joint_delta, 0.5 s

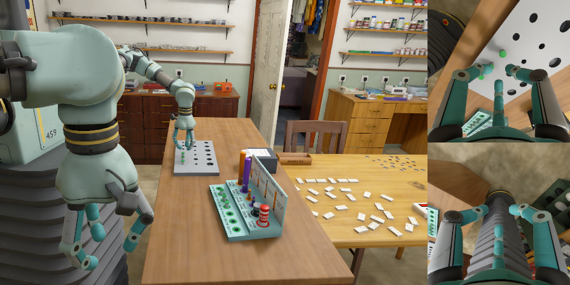R joints 134 61 -123 120 -102 104 1, 391 -321 303, 1 0 -100, -95 -32 -1, 43, tips 0 -29 147, 26 15 147, -25 15 146. L joints 54 99 -81 109 -114 74 77, 272 562 79, 1 -1 -100, 7 100 -1, 28, tips 0 22 147, 19 -11 146, -19 -11 146. Torso joints 476. Base. Camera 579 -617 592, -14 92 -37, 98 17 4

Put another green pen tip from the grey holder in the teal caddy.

R500500500500500500500501t500500500i500500500m500500500 L482504459460533428491501t500500500i499500500m500500500 B500500500
